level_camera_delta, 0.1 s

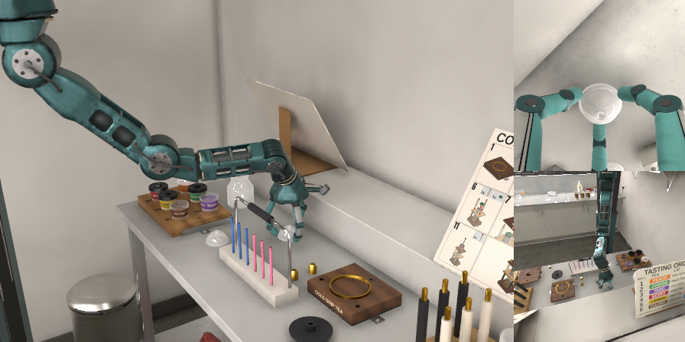R 63 710 1386, 0 100 0, -61 0 -79, 53, tips 0 -33 152, 31 18 152, -31 18 152. Base. Camera 736, -1 36 93, 100 3 0

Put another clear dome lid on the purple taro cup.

R477497512500503500485t500504499i494497499m505497499 B500500500
